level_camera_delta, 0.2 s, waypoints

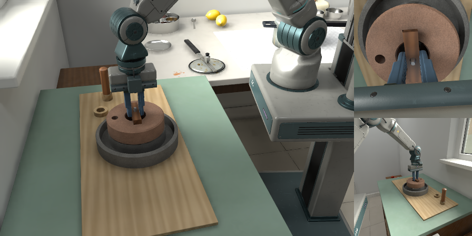R -110 489 759, -1 100 0, 97 1 24, 19. Camera 602, 0 56 83, 100 0 0

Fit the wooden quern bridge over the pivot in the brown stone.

R500501500500500500481
